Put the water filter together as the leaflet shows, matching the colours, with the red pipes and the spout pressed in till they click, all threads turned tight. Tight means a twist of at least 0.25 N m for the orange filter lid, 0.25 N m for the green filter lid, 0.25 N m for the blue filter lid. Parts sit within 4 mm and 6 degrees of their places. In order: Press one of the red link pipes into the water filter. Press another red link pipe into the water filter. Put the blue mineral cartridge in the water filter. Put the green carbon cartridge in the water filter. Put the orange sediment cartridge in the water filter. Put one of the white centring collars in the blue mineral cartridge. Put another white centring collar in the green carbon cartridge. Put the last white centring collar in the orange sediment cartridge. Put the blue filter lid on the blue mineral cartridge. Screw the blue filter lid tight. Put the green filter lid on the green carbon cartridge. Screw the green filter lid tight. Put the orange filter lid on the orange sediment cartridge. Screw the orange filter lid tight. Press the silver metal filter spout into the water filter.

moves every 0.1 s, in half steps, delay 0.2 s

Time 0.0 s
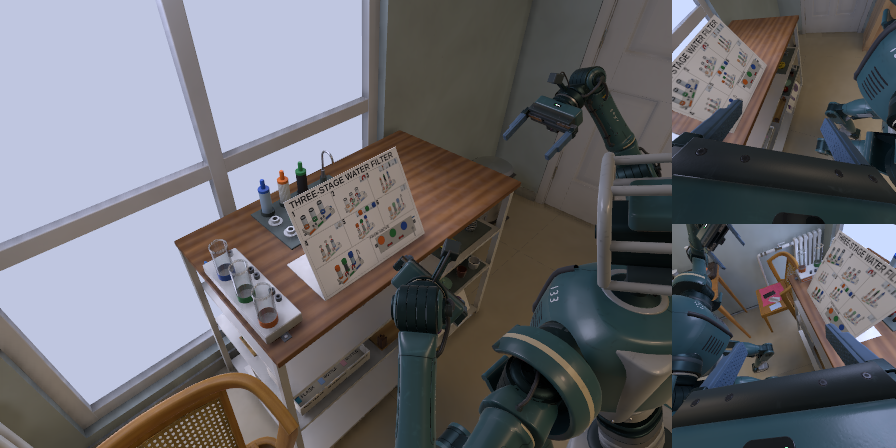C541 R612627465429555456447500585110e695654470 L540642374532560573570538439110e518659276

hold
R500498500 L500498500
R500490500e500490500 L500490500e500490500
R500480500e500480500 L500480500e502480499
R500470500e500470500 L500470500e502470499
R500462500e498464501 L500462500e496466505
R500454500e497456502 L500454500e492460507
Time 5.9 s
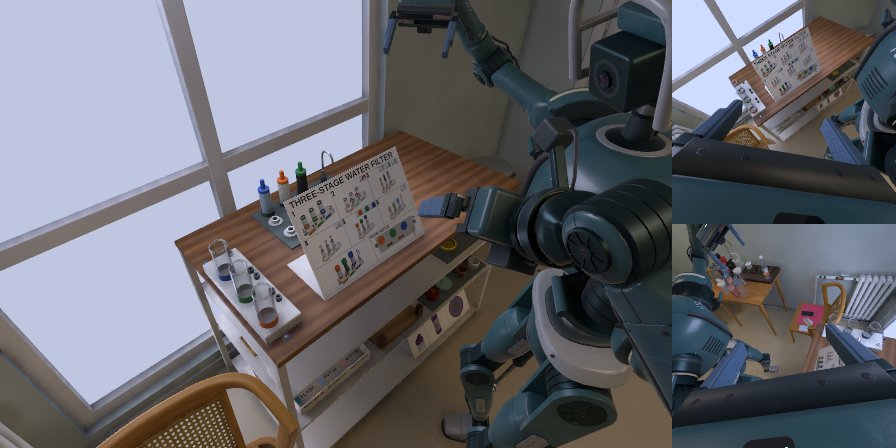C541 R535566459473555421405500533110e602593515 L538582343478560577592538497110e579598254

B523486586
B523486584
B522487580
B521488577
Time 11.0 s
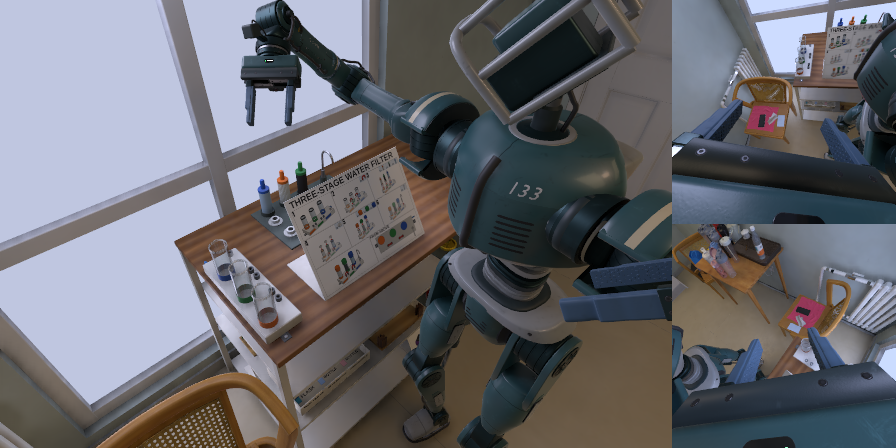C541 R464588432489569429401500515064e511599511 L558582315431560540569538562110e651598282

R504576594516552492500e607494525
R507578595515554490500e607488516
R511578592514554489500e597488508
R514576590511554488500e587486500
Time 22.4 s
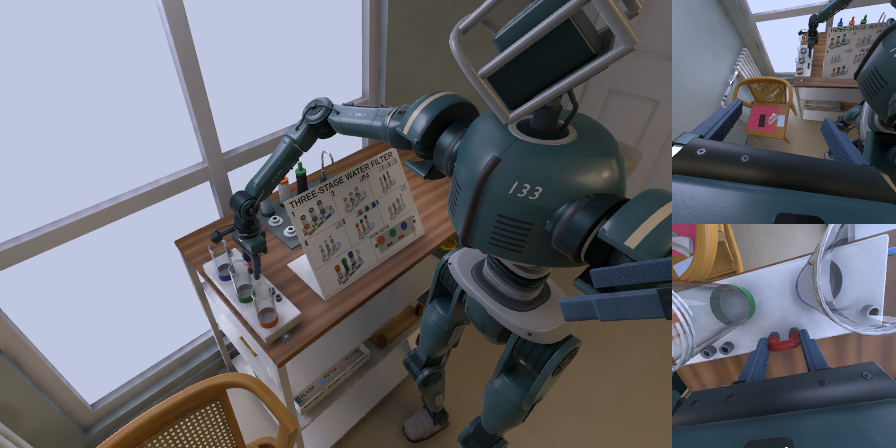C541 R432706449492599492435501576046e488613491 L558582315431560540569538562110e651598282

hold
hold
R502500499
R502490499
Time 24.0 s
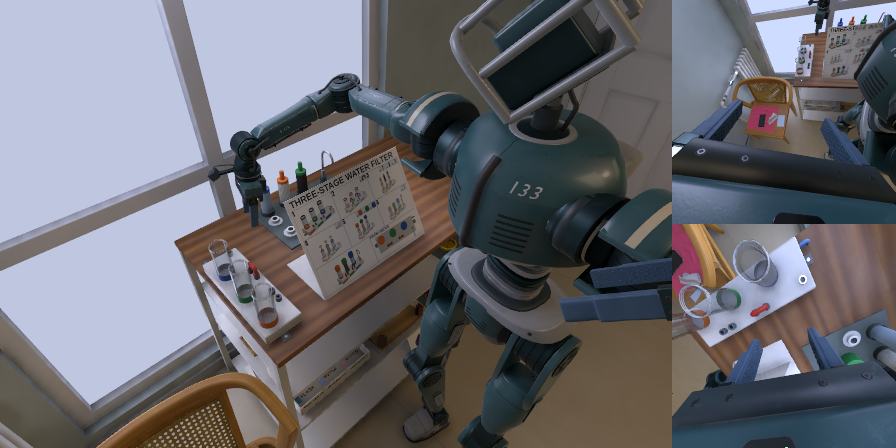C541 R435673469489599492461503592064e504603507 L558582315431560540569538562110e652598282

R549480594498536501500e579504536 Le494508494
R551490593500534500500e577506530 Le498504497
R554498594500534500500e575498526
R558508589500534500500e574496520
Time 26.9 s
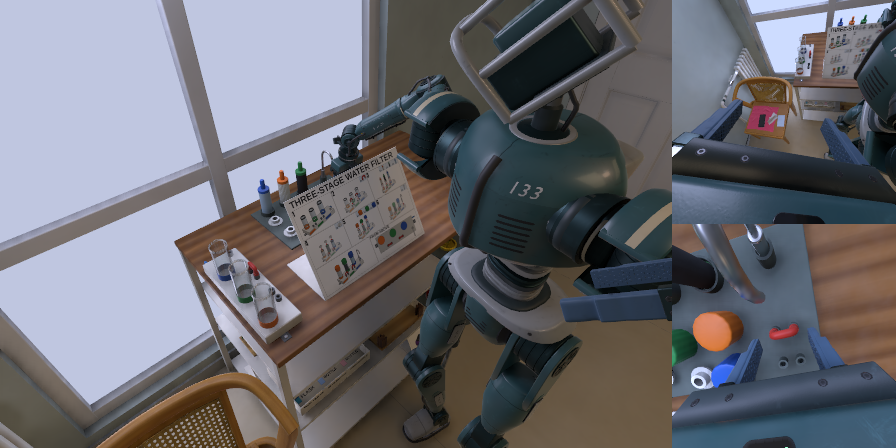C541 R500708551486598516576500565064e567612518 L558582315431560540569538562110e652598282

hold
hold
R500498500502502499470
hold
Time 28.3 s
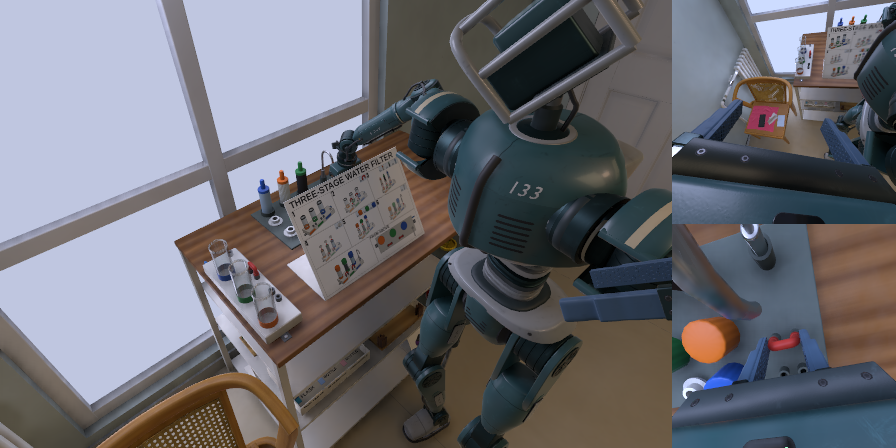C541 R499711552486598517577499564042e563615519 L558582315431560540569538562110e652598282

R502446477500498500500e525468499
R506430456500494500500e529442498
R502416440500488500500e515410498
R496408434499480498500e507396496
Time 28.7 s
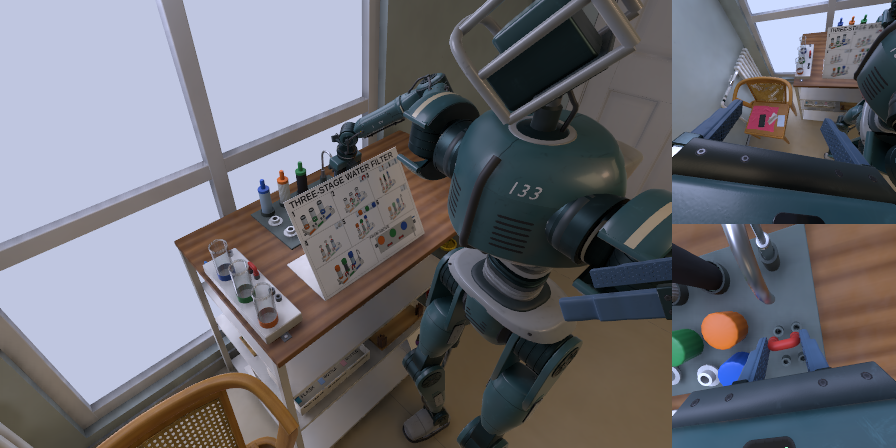C541 R499702549486598517576500565042e567610518 L558582315431560540569538562110e651598282

R492408430497476499500e501400490
R489408429498476501500
R486410429498474501500
R483412428498474501500
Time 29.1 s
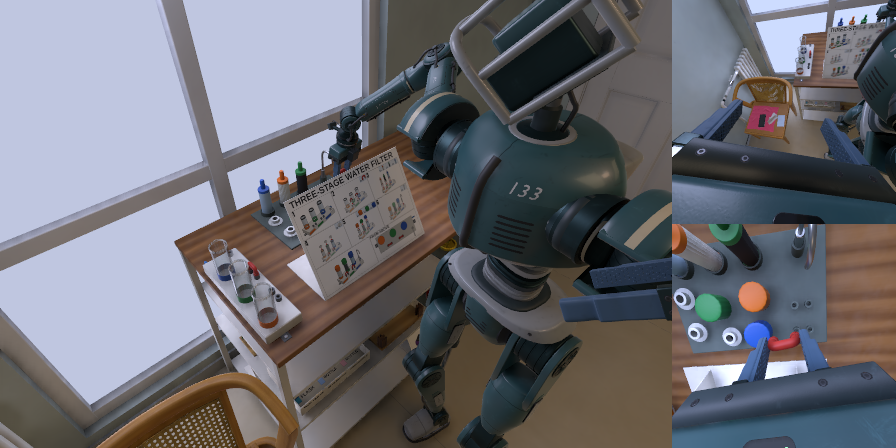C541 R499683535484598515566499575042e569591517 L558582315431560540569538562110e651598282

R482414426500474500500
R480416426500472500500e513476487
R477418422497470499500e513496494
R476420420497470499500e506502499
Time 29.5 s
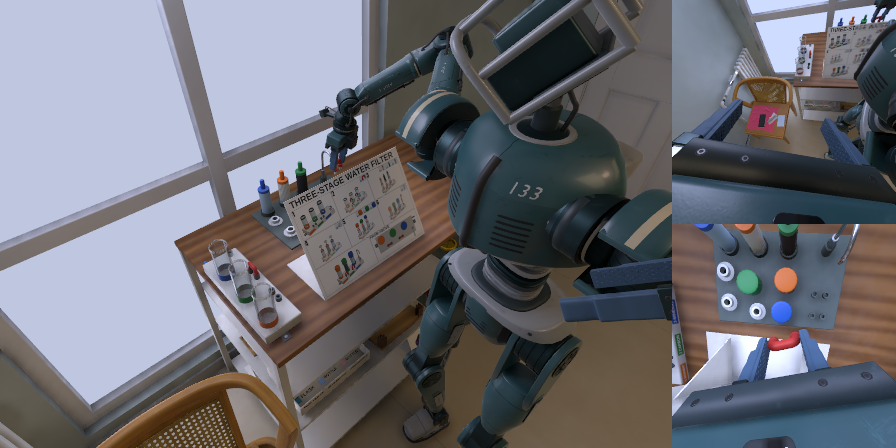C541 R495665519482598512551499586042e573580513 L558582315431560540569538562110e651598282

R474424417500468500500e491494501
R472428414500468500500e477492505
R469434413498468501500
R466440411498466501500
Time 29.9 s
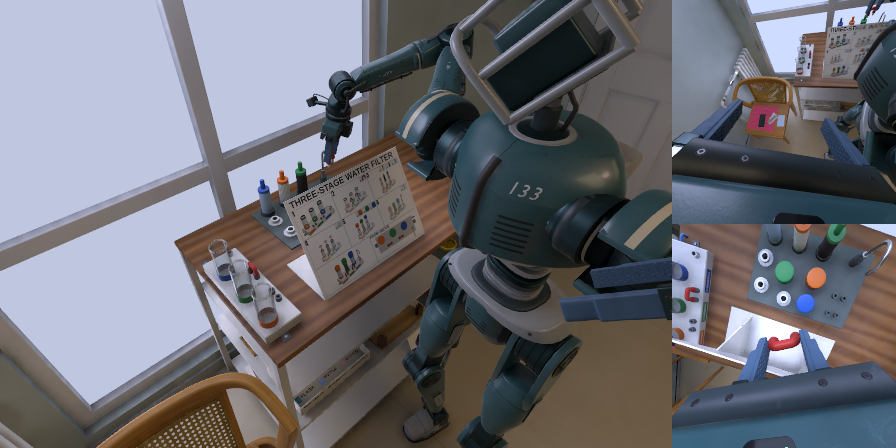C541 R490648502480598507530499595042e574578513 L558582315431560540569538562110e651598282

R462448406500462500500
R460456402500462500500
R456470400497460499500
R455482401497460499500
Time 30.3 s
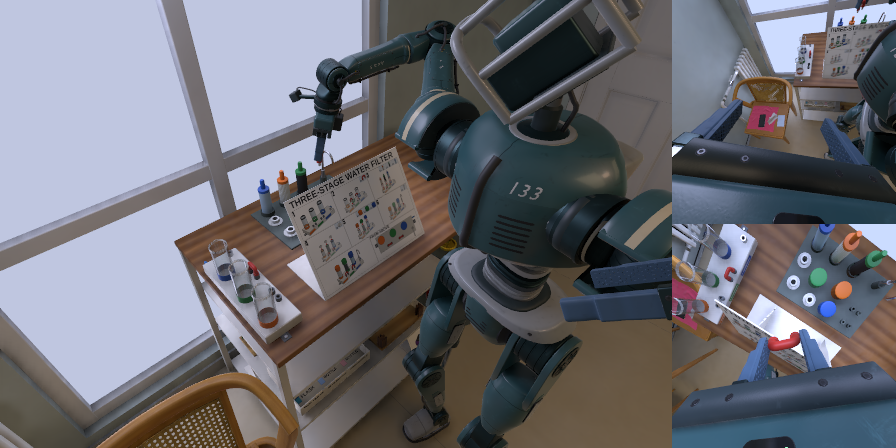C541 R483636483479598502505499600042e564577515 L558582315431560540569538562110e651598282

R452500405498460501500
R450518404501462502500
R449536407501462502500
R452552415498464501500
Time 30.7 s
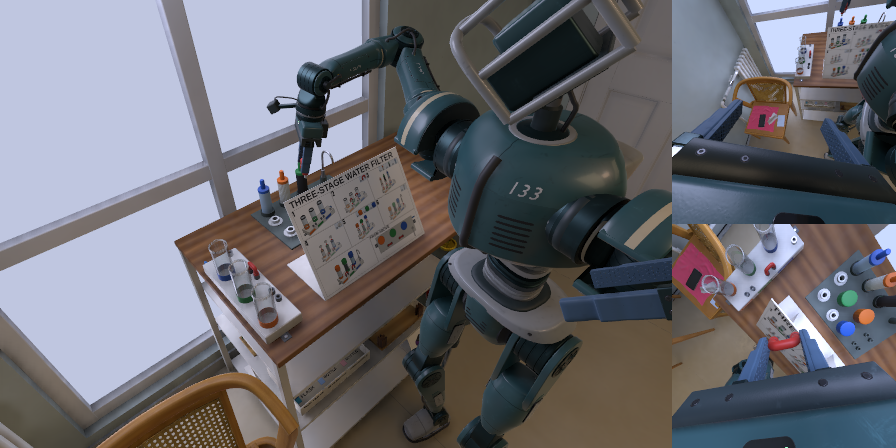C541 R473633462480598495476500597042e543579517 L558582315431560540569538562110e651598282

R454566423498468501500
R457578430498470501500
R460588440500474500500
R463594448501478502500
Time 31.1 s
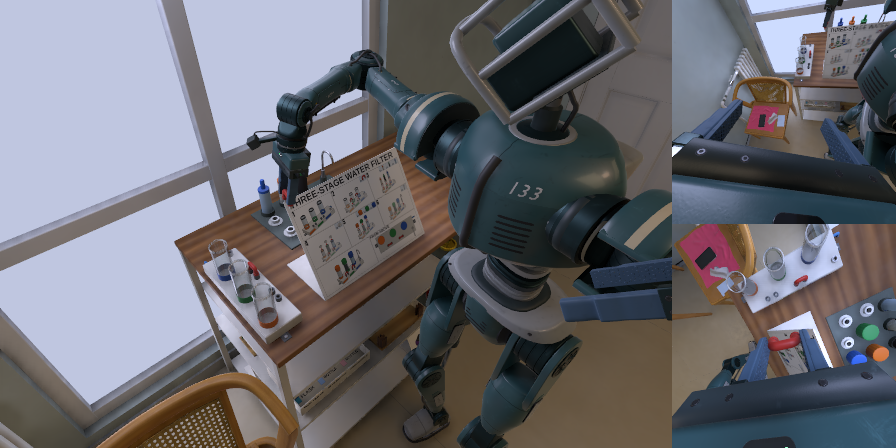C541 R463645444482598489452501588042e518591514 L558582315431560540569538562110e651598282

R467600455499480503500
R470604462498484501500
R472606470498488501500
R475608475
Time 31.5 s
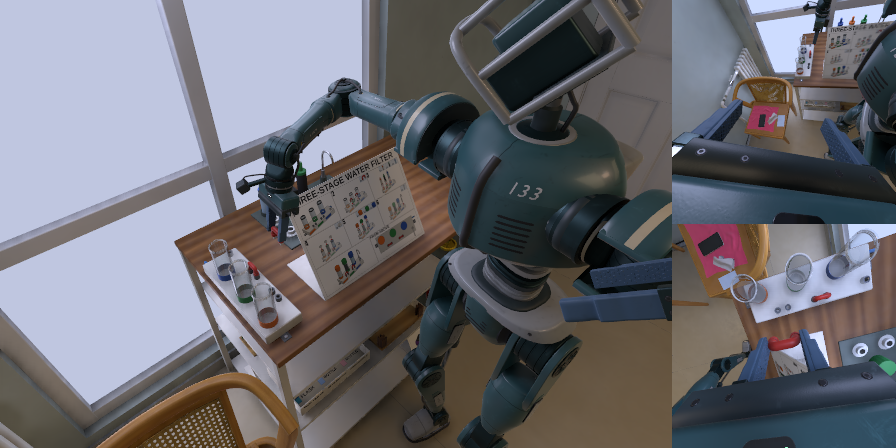C541 R456666433483598486439501579042e504606507 L558582315431560540569538562110e651598282

R478608480501496502500
R483602487
R488584496
R493560500
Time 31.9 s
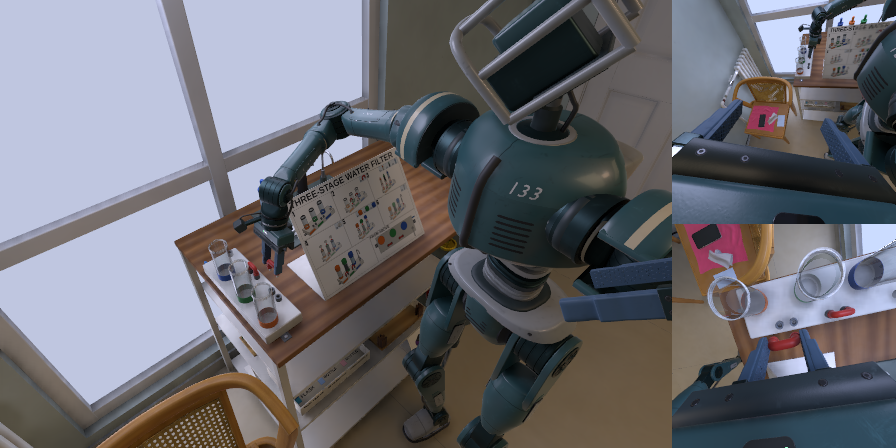C541 R451688428484598485435501576042e499619500 L558582315431560540569538562110e651598282

R497530499
R498510501
hold
hold
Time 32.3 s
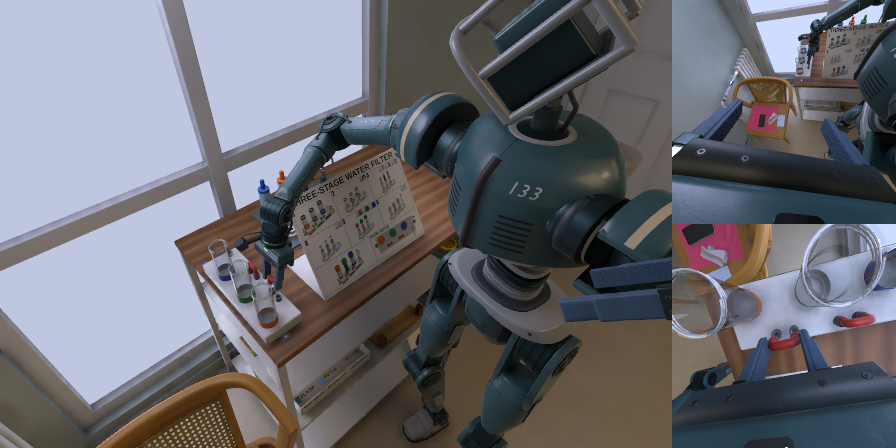C541 R450699428484598486435500576042e498626497 L558582315431560540569538562110e651598282

R500510500500502500500
R499520498498502501500
R499522498
R500520500
R500518500
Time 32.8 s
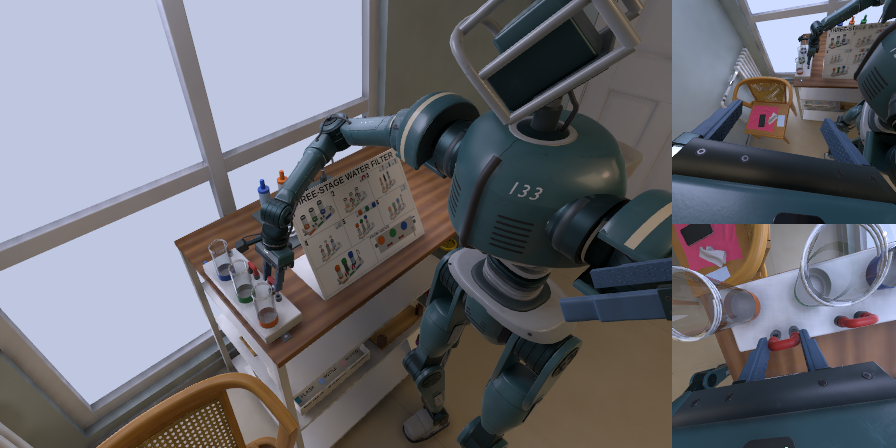C541 R450701428483597485436500577042e498627497 L558582315431560540569538562110e651598282

R500516500
hold
R500504500
hold
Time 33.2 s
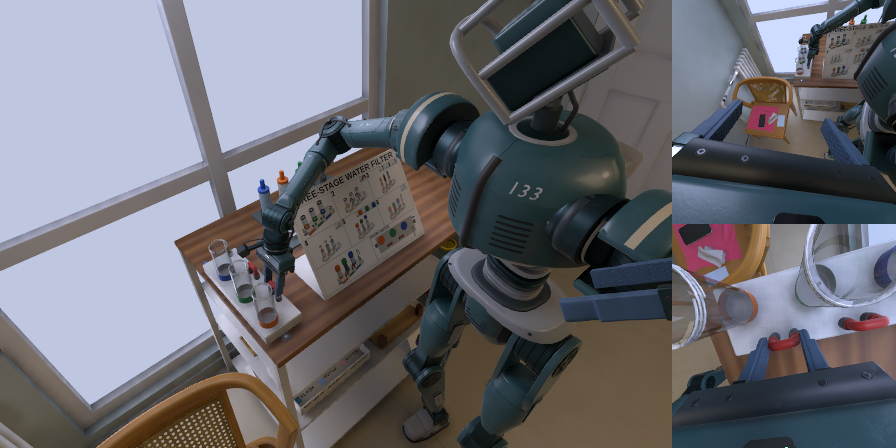C541 R450705428483597485436501577042e498628496 L558582315431560540569538562110e651598282

R500500500
R500500500
R501508502
R504518502501502497500
R505524504
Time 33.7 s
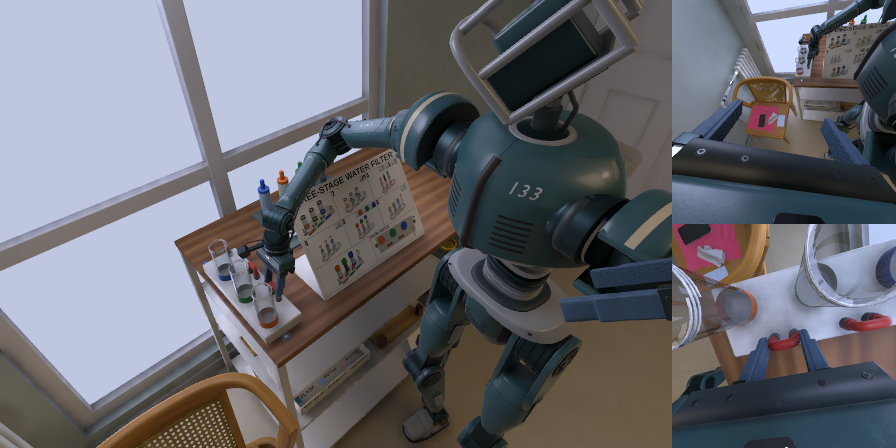C541 R450706428483597485436501577042e498628496 L558582315431560540569538562110e651598282

R508532505502500496500
R511542507504500495500
R514548510505500492500
R514550510
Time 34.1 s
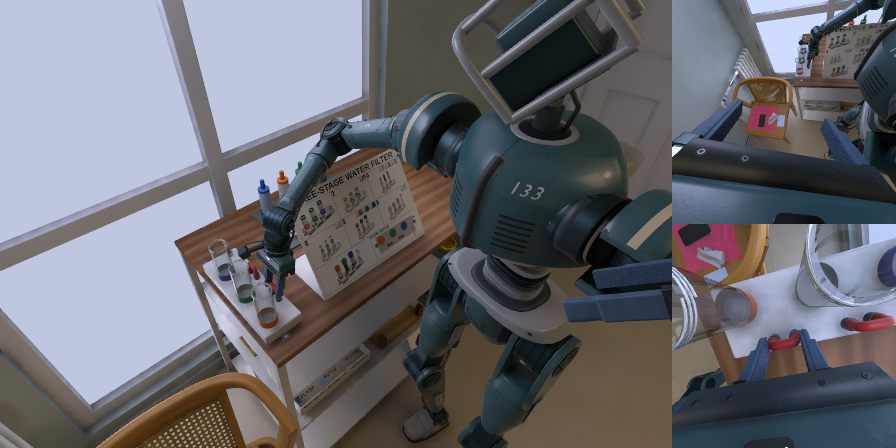C541 R450707427483597485436501577042e498629496 L558582315431560540569538562110e651598282

R514550510
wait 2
R510536508506500494500
R506522506504500495500
R504512502502500496500
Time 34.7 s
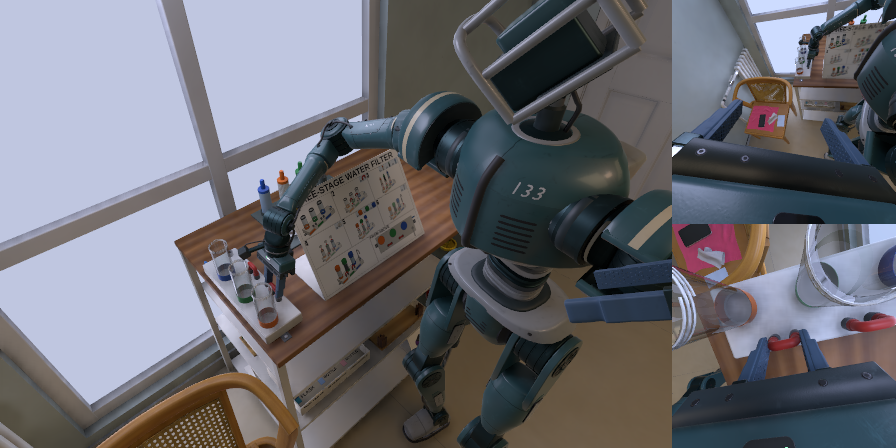C541 R450707427482597484436501577042e498629496 L559582315431560540569538562110e652598282

R501504502502500499500
R500498500
R498494501
R498492501
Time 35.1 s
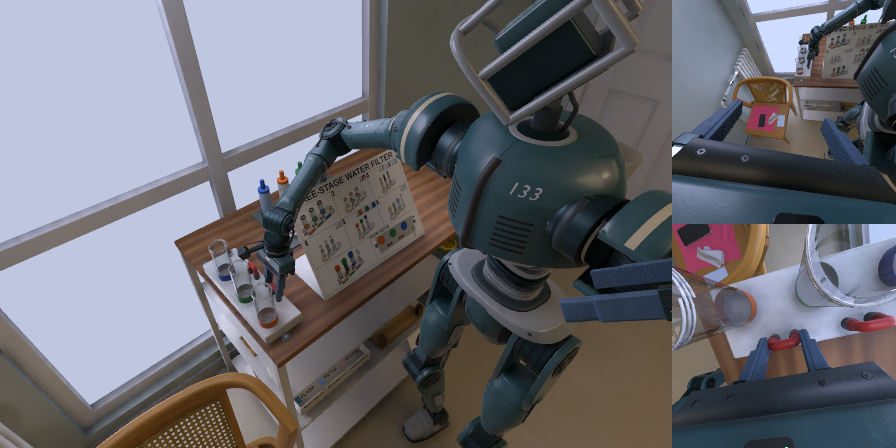C541 R450707427483597485436501577042e498629496 L558582315431560540569538562110e651598282

hold
hold
R498492501500498500522
hold
R500496500500500500500
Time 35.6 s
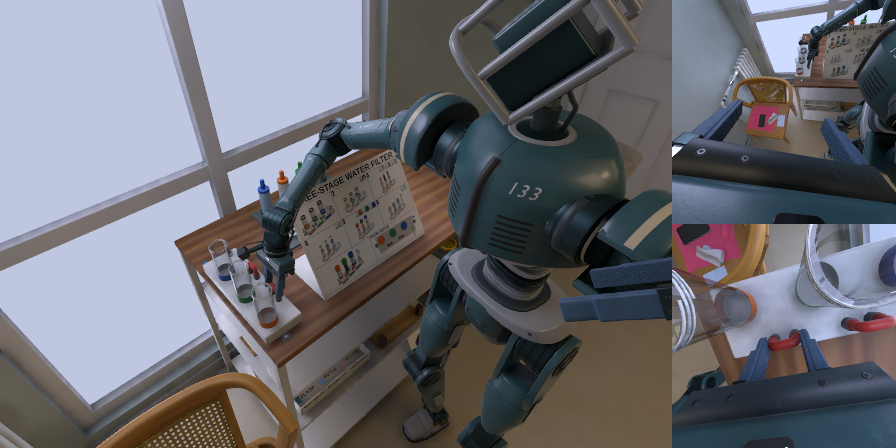C541 R450707427484598485436501577042e498629496 L558582315431560540569538562110e651598282

hold
hold
hold
R503496501
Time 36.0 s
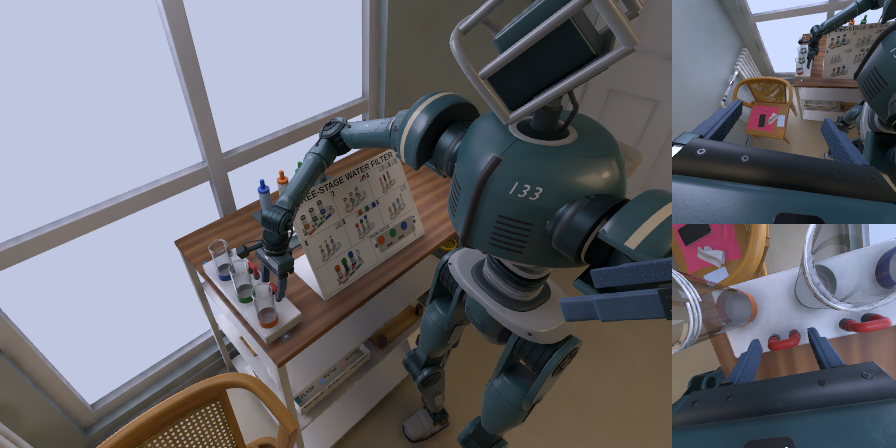C541 R450706427483597485436501577064e498629496 L558582315431560540569538562110e651598282

R503486501
R501472502
R502462503
R496446509499504503500
R483426515496512505500
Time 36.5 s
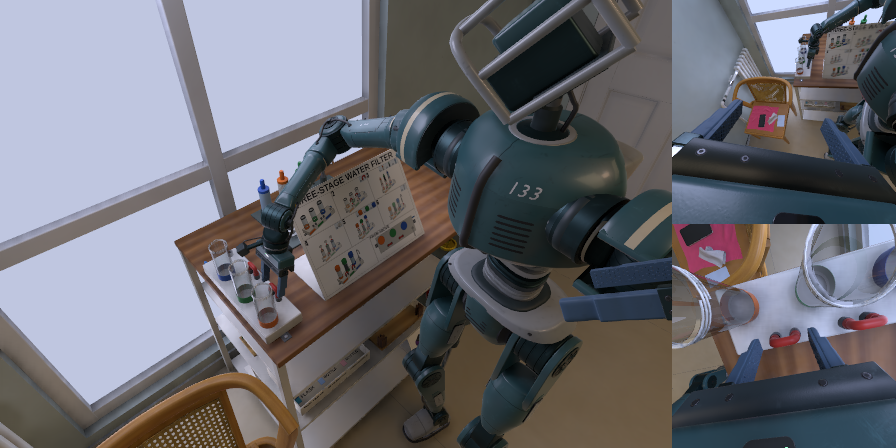C541 R450703427483597485436501577064e498627497 L558582315431560540569538562110e651598282

R474412526495520508500
R470404535493528511500
R466404544491534513476
R466408552492536514500
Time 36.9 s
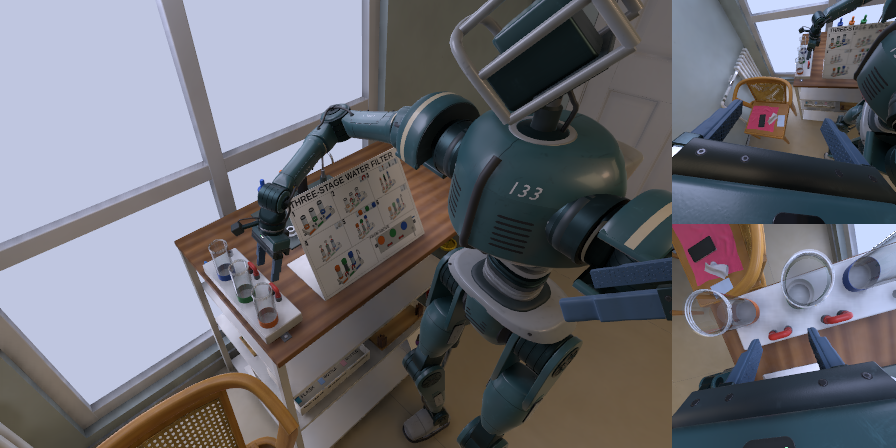C541 R447688431479596484442501582064e500620501 L558582315431560540569538562110e651598282

R465416562493536516500
R465422572495536515500
R466430582495536515500
R469442590496536517500
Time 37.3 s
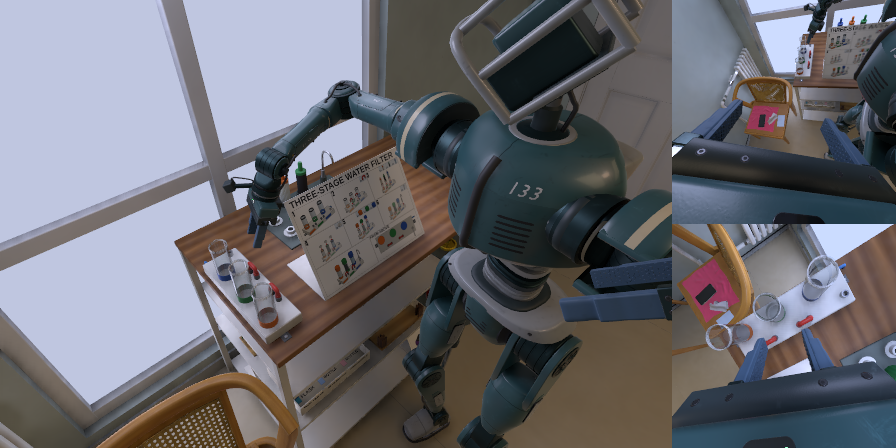C541 R440669442465593486465500594045e505606508 L558582315431560540569538562110e651598282

R470454599499536517500e548442520
R473468604501536516500
R476480609501536516500
R480492616501536516500
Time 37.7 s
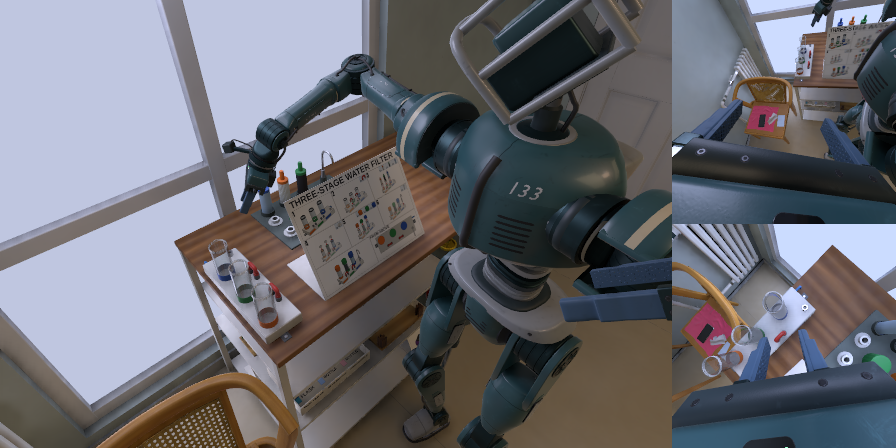C541 R433656460452588495491500600040e515592512 L558582315431560540569538562110e651598282

R485504616502534518500
R489514615503536517500
R495526609505536516500
R499536609505536516500
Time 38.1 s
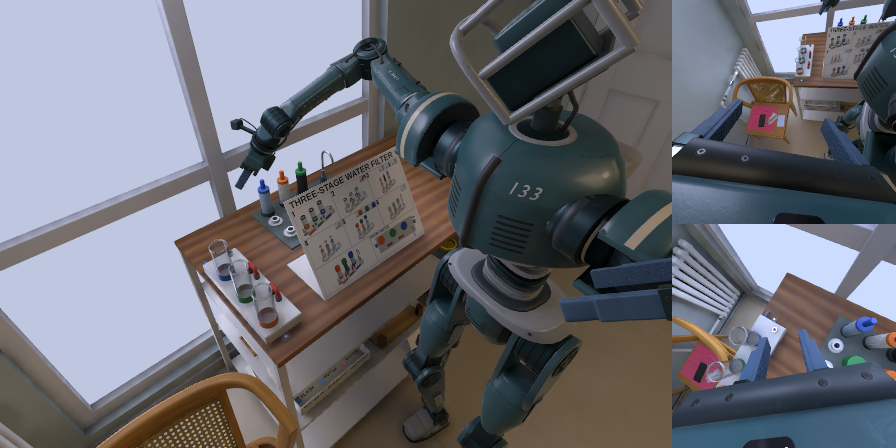C541 R429654484442581509516500599040e522583514 L558582315431560540569538562110e651598282

R506544605507536515500
R511552601508536516500
R518560590510536515500
R528566579508534514500
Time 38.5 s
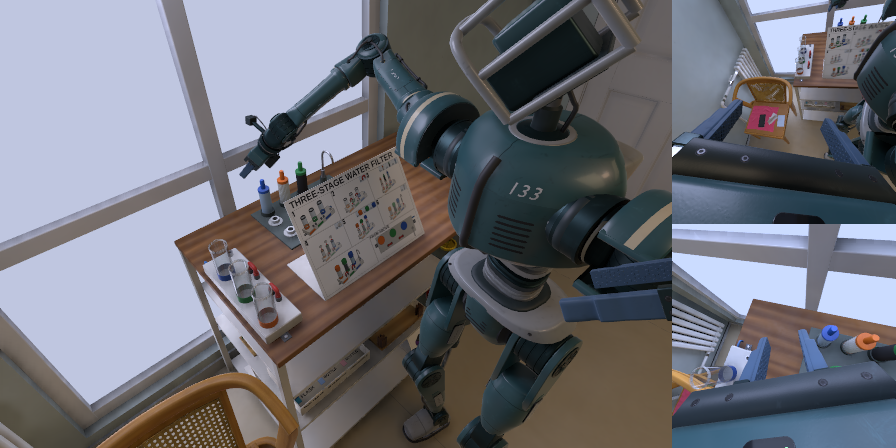C541 R429661507438574528541500591040e524583514 L558582315431560540569538562110e651598282

R531564561506528510500
R527552540506518506500
R520534521
R510518508
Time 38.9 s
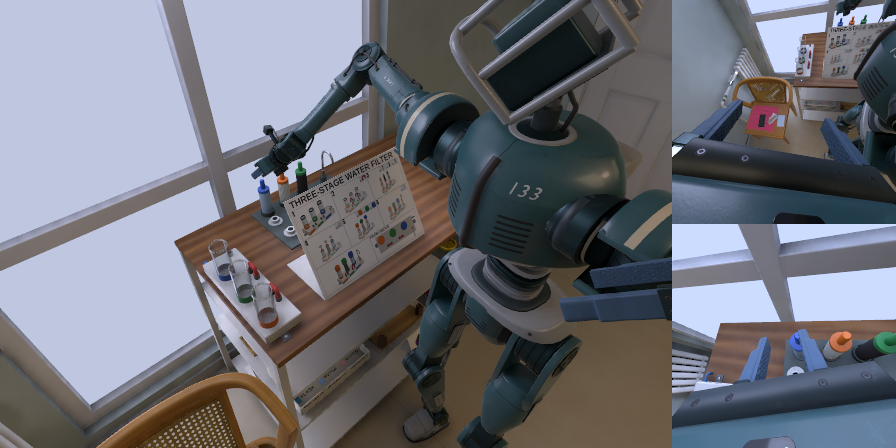C541 R434674524440566546561500579040e522588515 L558582315431560540569538562110e651598282

hold
hold
hold
R489516509
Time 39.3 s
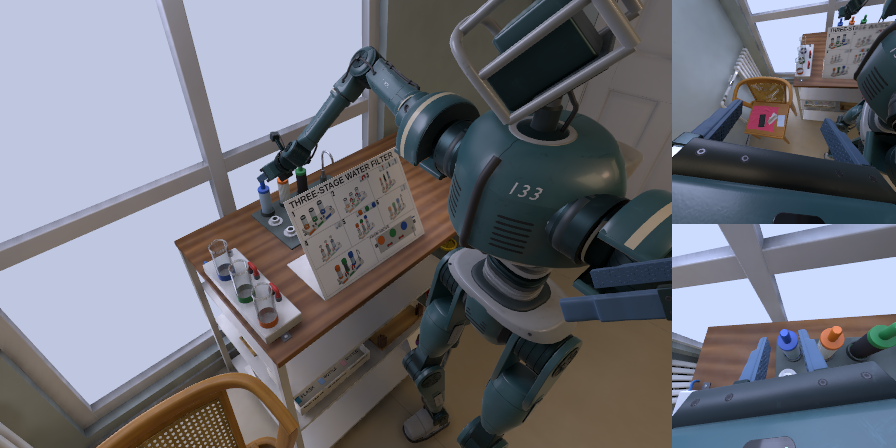C541 R436679526441564549564500577040e520590515 L558582315431560540569538562110e651598282

R478532518
R474540519
R477532517501500502500
R487518510
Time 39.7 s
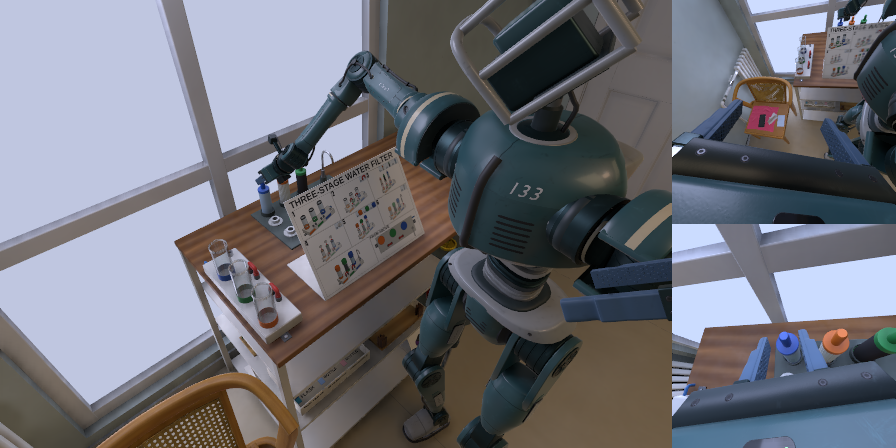C541 R433683529441565549564499577040e518593514 L558582315431560540569538562110e651598282

hold
R500500500
R499500498500500500466
hold
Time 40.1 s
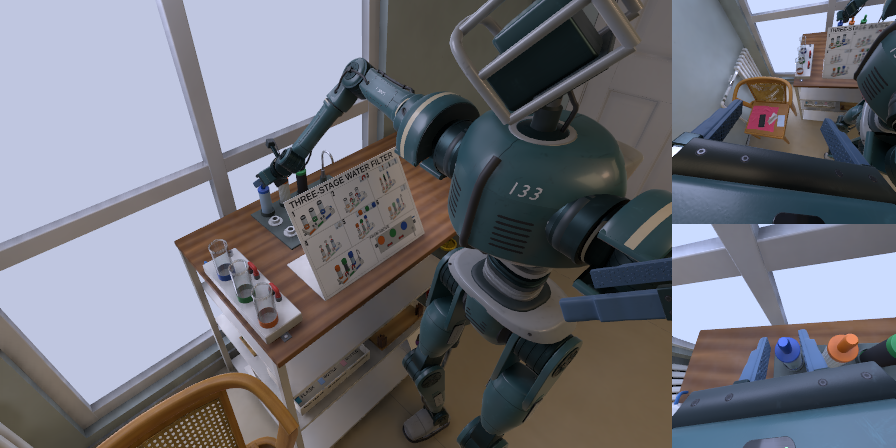C541 R431686531441564549564500577040e515597513 L558582315431560540569538562110e651598282

hold
hold
hold
hold
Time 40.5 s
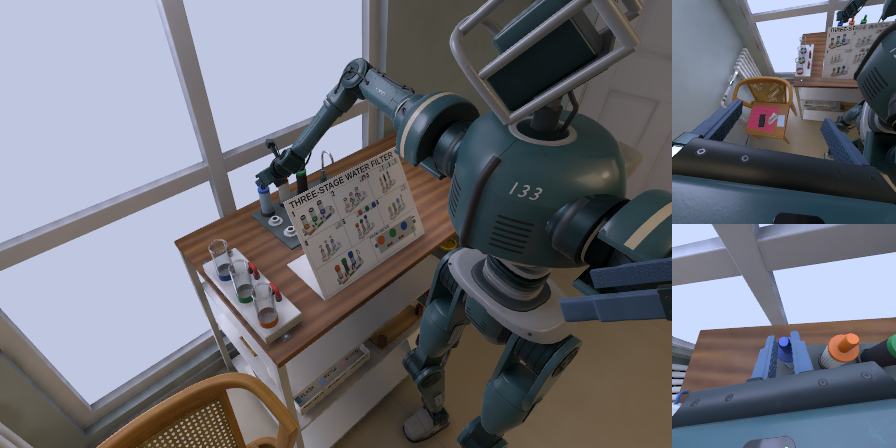C541 R431686531441564549564500577016e515597513 L558582315431560540569538562110e651598282

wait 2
R500490500
R500482500
R500468500
R500460500
